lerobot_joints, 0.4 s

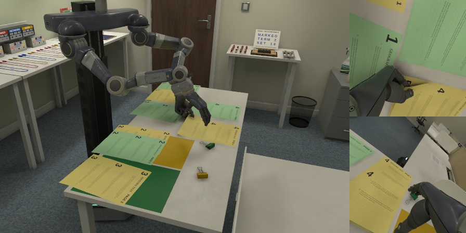R joints -16 63 -28 43 19 -74 13, 636 76 867, -13 -5 -99, 92 38 -14, 96, tips 15 -12 123, 21 106 124, 4 106 125, -12 107 122, -28 104 102. L joints 57 73 -120 103 35 -48 -118, 510 209 784, 90 -17 -39, 39 -7 92, 0, tips 15 -37 126, 17 -50 125, 6 -45 63, -10 -43 56, -22 -42 51. Torso joints 541. Base. Camera 1361 -909 1490, -59 67 -45, 74 67 3
{"right_j1.pos": -16.2, "right_j2.pos": 62.8, "right_j3.pos": -27.8, "right_j4.pos": 43.4, "right_j5.pos": 18.8, "right_j6.pos": -73.7, "right_j7.pos": 13.4, "right_grip.pos": 100, "right_thumb_x.pos": 15.2, "right_thumb_y.pos": -12.3, "right_thumb_z.pos": 123.0, "right_index_x.pos": 20.8, "right_index_y.pos": 105.7, "right_index_z.pos": 124.2, "right_middle_x.pos": 3.9, "right_middle_y.pos": 106.4, "right_middle_z.pos": 125.4, "right_ring_x.pos": -12.2, "right_ring_y.pos": 106.9, "right_ring_z.pos": 121.9, "right_little_x.pos": -28.4, "right_little_y.pos": 104.3, "right_little_z.pos": 102.3, "left_j1.pos": 56.8, "left_j2.pos": 72.9, "left_j3.pos": -120.3, "left_j4.pos": 103.4, "left_j5.pos": 35.3, "left_j6.pos": -48.4, "left_j7.pos": -117.6, "left_grip.pos": 0, "left_thumb_x.pos": 14.8, "left_thumb_y.pos": -37.1, "left_thumb_z.pos": 125.5, "left_index_x.pos": 16.7, "left_index_y.pos": -50.4, "left_index_z.pos": 125.3, "left_middle_x.pos": 6.1, "left_middle_y.pos": -44.7, "left_middle_z.pos": 62.8, "left_ring_x.pos": -10.2, "left_ring_y.pos": -42.7, "left_ring_z.pos": 55.8, "left_little_x.pos": -21.7, "left_little_y.pos": -41.5, "left_little_z.pos": 51.1, "t1.pos": 541.5, "forward.pos": 0.0, "left.pos": 0.0, "turn_left.pos": 0.0}

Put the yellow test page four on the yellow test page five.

{"right_j1.pos": -16.2, "right_j2.pos": 62.8, "right_j3.pos": -27.8, "right_j4.pos": 43.4, "right_j5.pos": 18.8, "right_j6.pos": -73.7, "right_j7.pos": 13.4, "right_grip.pos": 100, "right_thumb_x.pos": 15.1, "right_thumb_y.pos": -12.4, "right_thumb_z.pos": 123.1, "right_index_x.pos": 20.9, "right_index_y.pos": 105.5, "right_index_z.pos": 124.5, "right_middle_x.pos": 3.9, "right_middle_y.pos": 106.9, "right_middle_z.pos": 125.6, "right_ring_x.pos": -12.2, "right_ring_y.pos": 106.9, "right_ring_z.pos": 121.9, "right_little_x.pos": -28.3, "right_little_y.pos": 104.3, "right_little_z.pos": 102.4, "left_j1.pos": 56.8, "left_j2.pos": 71.3, "left_j3.pos": -119.7, "left_j4.pos": 104.5, "left_j5.pos": 33.0, "left_j6.pos": -51.8, "left_j7.pos": -113.9, "left_grip.pos": 0, "left_thumb_x.pos": 15.6, "left_thumb_y.pos": -50.5, "left_thumb_z.pos": 121.1, "left_index_x.pos": 18.6, "left_index_y.pos": -39.3, "left_index_z.pos": 121.5, "left_middle_x.pos": 6.1, "left_middle_y.pos": -44.5, "left_middle_z.pos": 63.4, "left_ring_x.pos": -10.7, "left_ring_y.pos": -42.2, "left_ring_z.pos": 56.0, "left_little_x.pos": -21.3, "left_little_y.pos": -41.5, "left_little_z.pos": 51.2, "t1.pos": 541.5, "forward.pos": -0.3, "left.pos": 0.0, "turn_left.pos": 0.0}
